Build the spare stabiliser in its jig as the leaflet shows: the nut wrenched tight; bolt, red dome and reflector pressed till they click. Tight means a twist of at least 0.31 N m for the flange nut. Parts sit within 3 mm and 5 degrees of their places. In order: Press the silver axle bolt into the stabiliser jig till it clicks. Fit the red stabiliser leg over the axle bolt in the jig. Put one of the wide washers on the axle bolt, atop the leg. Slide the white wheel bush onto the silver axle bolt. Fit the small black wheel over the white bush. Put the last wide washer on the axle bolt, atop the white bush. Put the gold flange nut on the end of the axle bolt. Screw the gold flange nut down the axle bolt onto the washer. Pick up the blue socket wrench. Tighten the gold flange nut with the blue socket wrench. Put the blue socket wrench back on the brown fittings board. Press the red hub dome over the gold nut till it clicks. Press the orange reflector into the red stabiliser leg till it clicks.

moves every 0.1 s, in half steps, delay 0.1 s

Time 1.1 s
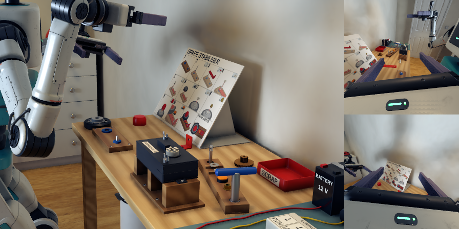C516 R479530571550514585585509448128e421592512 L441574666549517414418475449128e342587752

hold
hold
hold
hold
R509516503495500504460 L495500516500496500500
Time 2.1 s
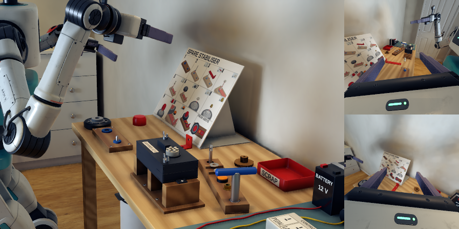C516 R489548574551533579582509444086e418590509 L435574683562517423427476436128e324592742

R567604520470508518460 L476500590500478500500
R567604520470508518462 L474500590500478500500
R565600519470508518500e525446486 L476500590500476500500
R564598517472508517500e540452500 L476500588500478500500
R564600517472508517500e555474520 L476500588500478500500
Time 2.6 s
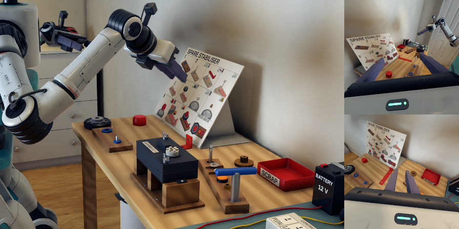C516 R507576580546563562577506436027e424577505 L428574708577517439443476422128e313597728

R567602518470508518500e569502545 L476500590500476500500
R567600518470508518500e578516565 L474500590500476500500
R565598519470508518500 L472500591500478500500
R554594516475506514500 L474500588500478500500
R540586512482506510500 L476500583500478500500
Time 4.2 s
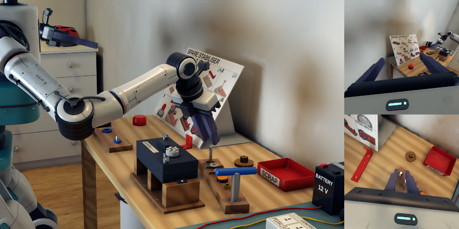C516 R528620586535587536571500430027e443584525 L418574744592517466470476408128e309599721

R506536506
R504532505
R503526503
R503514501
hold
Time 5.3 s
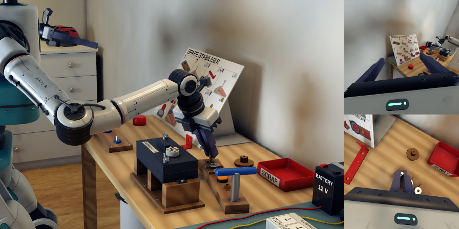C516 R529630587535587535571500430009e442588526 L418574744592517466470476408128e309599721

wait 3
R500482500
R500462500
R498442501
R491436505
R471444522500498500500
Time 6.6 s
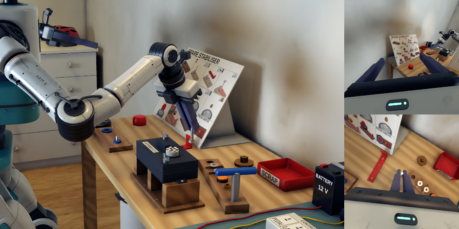C516 R511613602533587537575500434009e443586526 L418574744592517466470476408128e309599721

R402504575501490502500
R404500573501490502500
R406500574501490502500
R404500575500490500500
R404500575500492500500
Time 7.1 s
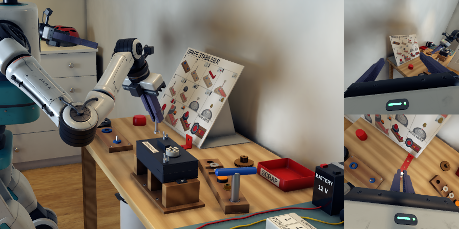C516 R487614621530587540580500440009e444591532 L418574744592517466470476408128e309599721

R404502573501492502500e514530569
R404502573501490502500e517520572
R407502572500490500500e525502570
R418512564500492500500e525490557
R432526551501494502500e515494541
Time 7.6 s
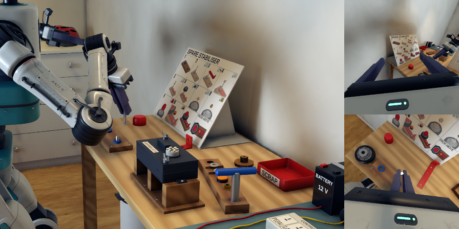C516 R460614642527587542584499446009e449596551 L418574744592517466470476408128e309599721

R461534529
R487532511501498502500
R497520503
R500508500
hold
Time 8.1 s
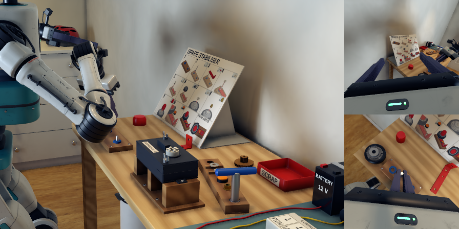C516 R451622649525587543586500449009e450597555 L418574744592517466470476408128e309599721

hold
R493500511
R486500523
R483500531
R481502531502498499500
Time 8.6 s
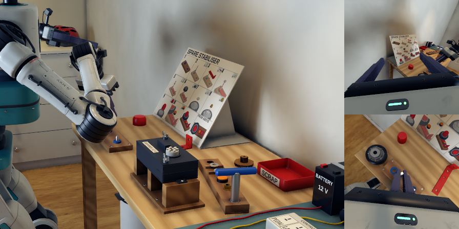C516 R449622652525587543586500449009e450597559 L418574744592517466470476408128e309599721

R484504528e509492527
R485504524e515482520
R490510516e507488510
R497516505
R499516498 L500500500
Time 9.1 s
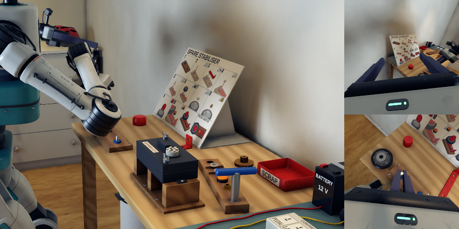C516 R445623659525586543586500450009e452596565 L418574744592517466470476408128e309599721

R499514498
R500508500
hold
hold
R500510500
R501518502
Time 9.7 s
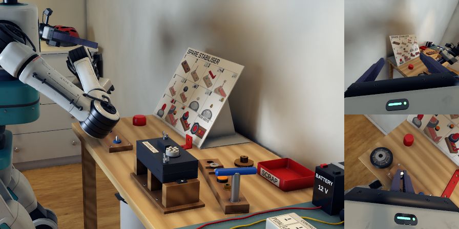C516 R445626659525586544587500450009e451597564 L418574744592517466470476408128e309599721

R503524501
R503528503
R503528501
hold
R502518499
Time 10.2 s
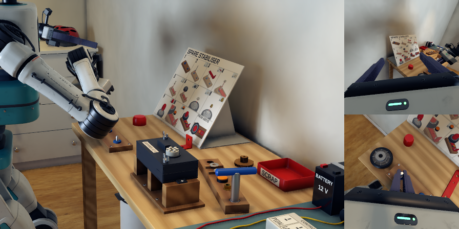C516 R445626659526586545587500450009e451597563 L418574744592517466470476408128e309599721

R502510499
R499504498
R499498498
R499496498
hold
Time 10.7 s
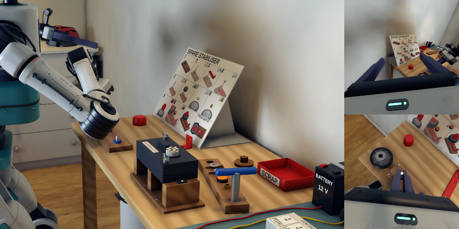C516 R445626659526586544587500450009e451597564 L418574744592517466470476408128e309599721

hold
R499498498498500501512
R499500498
hold
hold
hold
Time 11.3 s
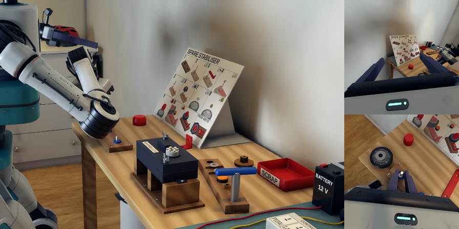C516 R445626659525586544587500450021e451597564 L418574744592517466470476408128e309599721

hold
hold
hold
R500484500
R502462499
R503440497498494501500
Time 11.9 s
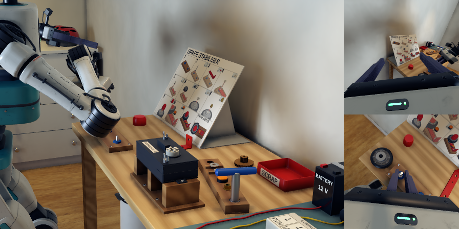C516 R445622659525586544587500450021e452595565 L418574744592517466470476408128e309599721

R508432491496482499531e533448506
R521454481489458499500
R534484468485434499500
R542504459483420499500
R547514456482414497500
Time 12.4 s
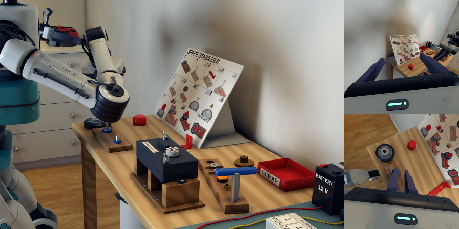C516 R451613653509590542599496486031e459584560 L418574744592517466470476408128e309599721

R547516456484412495500
R547516451484412495500
R549518451484412490500
R552518452486412488500
R552516452487410487500
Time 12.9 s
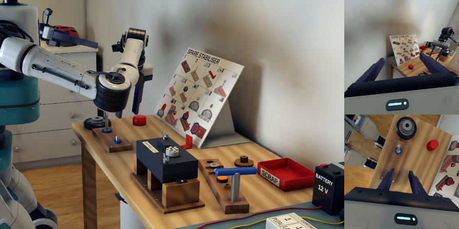C516 R466618638485597521570495571052e462574554 L418574744592517466470476408128e309599721

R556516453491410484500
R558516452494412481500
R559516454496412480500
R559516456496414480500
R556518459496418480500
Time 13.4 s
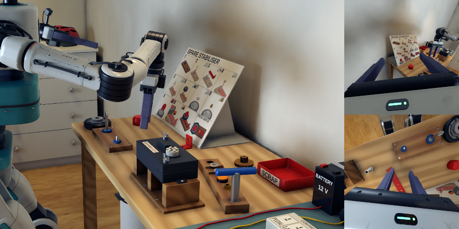C516 R480622627489599505501495600052e463569554 L418574744592517466470476408128e309599721

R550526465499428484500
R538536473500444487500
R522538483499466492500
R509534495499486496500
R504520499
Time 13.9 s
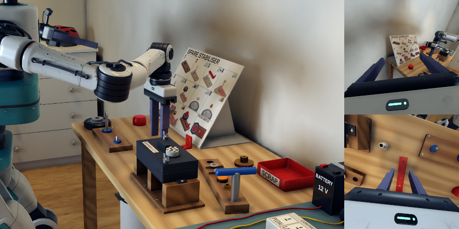C516 R490631619500600500451500587052e462569550 L418574744592517466470476408128e309599721

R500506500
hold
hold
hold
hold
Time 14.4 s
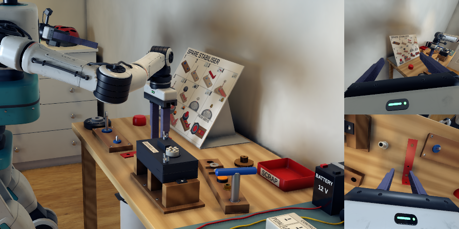C516 R490632619500600500451500587052e462570549 L418574744592517466470476408128e309599721

R482500497500500500492
R462500493
R444500489500498500500
R433500488
R442500489e489514478
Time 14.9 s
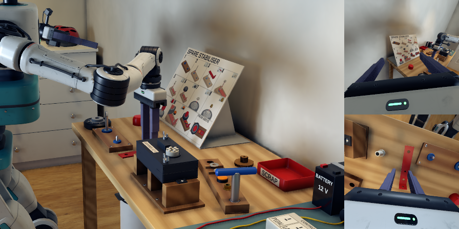C516 R479631617501600500450500586044e460571544 L418574744592517466470476408128e309599721

R458502493
R480502496
R493500498
hold
hold
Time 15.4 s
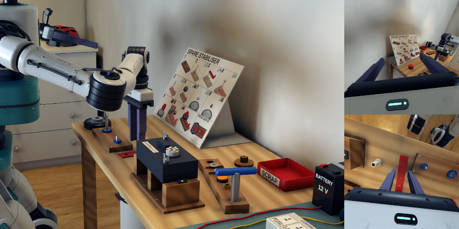C516 R473632616500600500450500586044e459572542 L418574744592517466470476408128e309599721

R498512501
R496524499
R496534499
R498536501
R498532501
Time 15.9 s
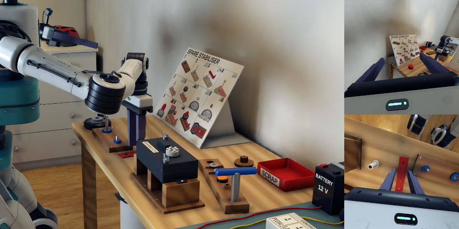C516 R472638616500600500450500586044e458575542 L418574744592517466470476408128e309599721

R498524501
R500512500
hold
R500504500500500500460
R500504500500500500460
R500504500500500500460
hold
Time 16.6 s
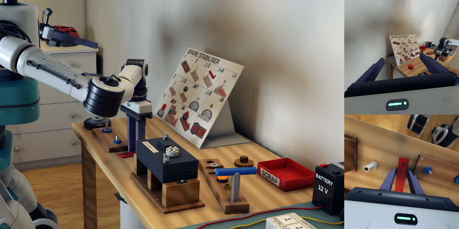C516 R472641616500600500450500586036e457576542 L418574744592517466470476408128e309599721

R500504500500500500464
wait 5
R500488500500502500500
R498468501500504500500
R495448510500516500500
R485438519500532500500
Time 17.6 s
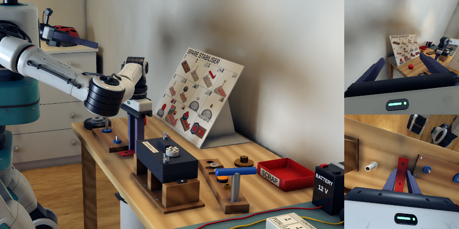C516 R472638616500600500451500587033e458575542 L418574744592517466470476408128e309599721

R478444528500550500500
R473456534500562500500e515484533
R470464537502564499500e517472532
R470466537502566499500e518458530
R468466538500568500500e517462539
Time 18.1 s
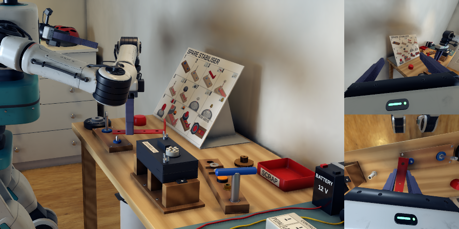C516 R466625624500600500497500600033e462570550 L418574744592517466470476408128e309599721

R469466539500568500500e515462539
R470466537500568500500e512470536
R470466537500568500500e509476541
R470466539502568499500e508462539
R470468537500568500500e507460540
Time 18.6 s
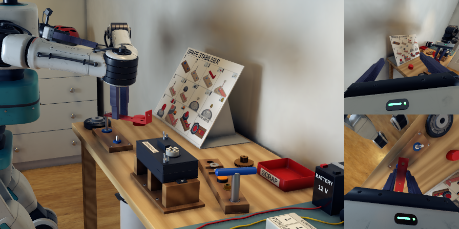C516 R456614636500600500564500577033e466558563 L418574744592517466470476408128e309599721

R471480534500562500500
R476498529500554500500
R487516519500534500500
R494526508500514500500
R497518503
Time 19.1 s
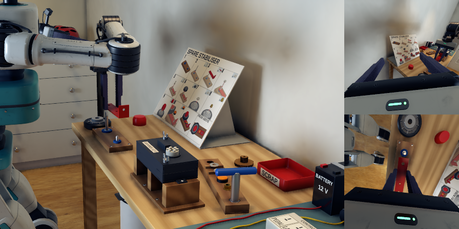C516 R451614643500600500592500540033e467557571 L418574744592517466470476408128e309599721

R500506500499502498500
hold
R500498500500500500500
R499498503
R494500513
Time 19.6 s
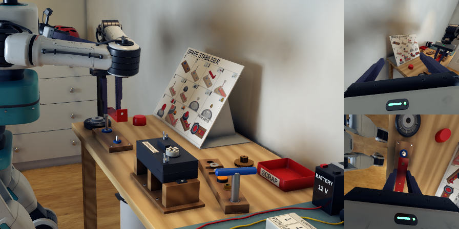C516 R450615643500600500592500539033e467558571 L418574744592517466470476408128e309599721

R489502525
R488504529500500500500
R490506526
R492510515
R497514505
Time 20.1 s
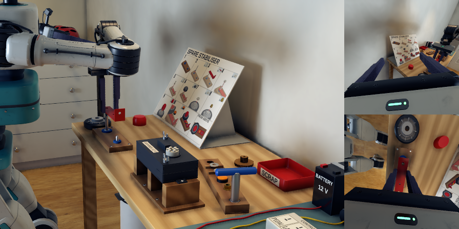C516 R448617650500600500592500539033e466558577 L418574744592517466470476408128e309599721

R500516500
R500516500
hold
R500502500
hold
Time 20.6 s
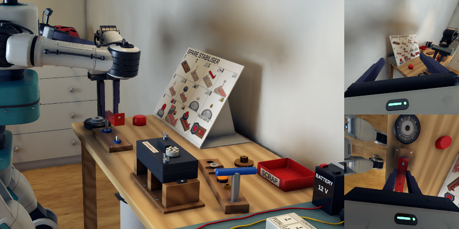C516 R448620650500600500592500539033e466560577 L418574744592517466470476408128e309599721

hold
R500504500
R500510500
R502512499
R502510499
R500506500
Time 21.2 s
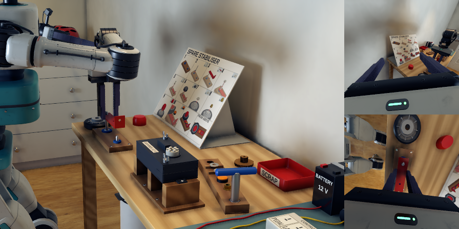C516 R448623650500600501592500539033e466561577 L418574744592517466470476408128e309599721

R499504498
hold
hold
R497502499
R497500499
R495500497
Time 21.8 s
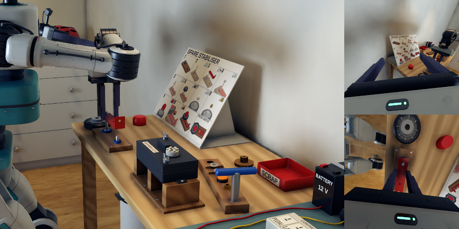C516 R448623650500600501592500539033e466561577 L418574744592517466470476408128e309599721

hold
R495500497
hold
R497502499
R500504500
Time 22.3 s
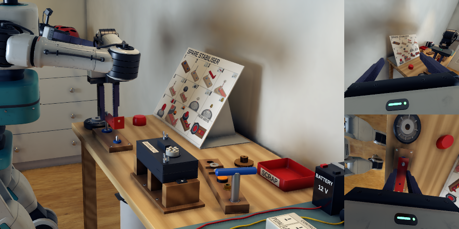C516 R447623650500600501592499538033e466561577 L418574744592517466470476408128e309599721

hold
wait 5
R497498499
hold
hold
R498516501
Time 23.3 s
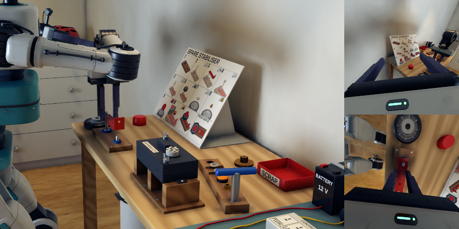C516 R448624650500600500592500539033e466562577 L418574744592517466470476408128e309599721

R500532500
R500536500
R500530500
R500528500
R500528500500500500512
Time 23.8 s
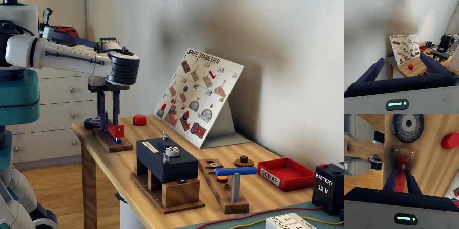C516 R447632650500600500592500539033e465566577 L418574744592517466470476408128e309599721

R499518498
hold
hold
hold
hold
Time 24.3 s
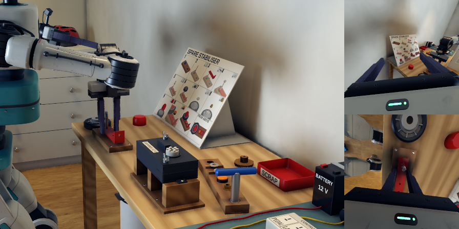C516 R447635650500600500592500539045e465567576 L418574744592517466470476408128e309599721

hold
hold
R500482500
R504462499
R517444486504506499500
R532438469506514500500
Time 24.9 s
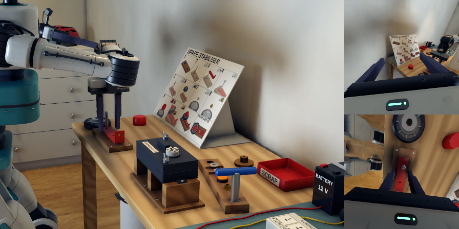C516 R448629649500600501592500538045e466563574 L418574744592517466470476408128e309599721

R556458446510524499500
R580482428516532497500
R590492421518536496500
R589492419516536497500
R588492419516536497500
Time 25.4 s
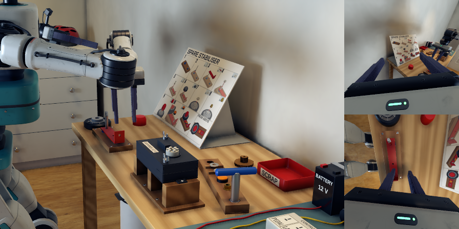C516 R467620632505599514599494511045e462562545 L418574744592517466470476408128e309599721

R590494421516536497500
R592492420516536497500
R589492419516536497500
R589492419516536497500
R591492418516536497500
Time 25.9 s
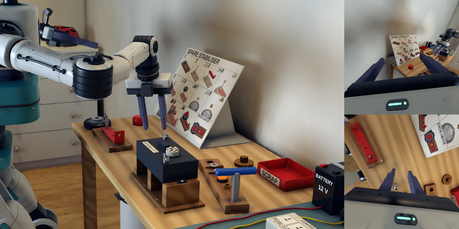C516 R492618609514595526597493476045e450561522 L418574744592517466470476408128e309599721

R591492418518538496500
R591492418518538496500
R591490418515536495500
R589494419515536495500
R580504428513532496500e487496487
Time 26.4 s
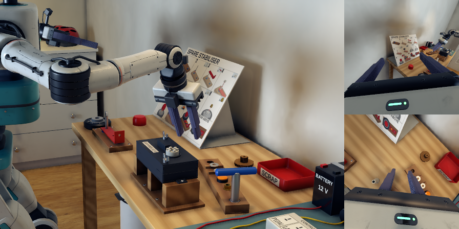C516 R517616585528590534582497443045e442561513 L418574744592517466470476408128e309599721

R566518439511526496500
R541528464508516498500
R515532487
R502522499
hold
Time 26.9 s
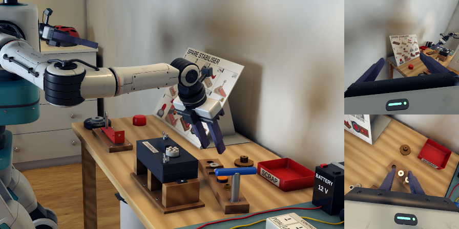C516 R529622574535587536571500430045e441562512 L418574744592517466470476408128e309599721

hold
hold
R503512501500502500500
R504524505
R504532507
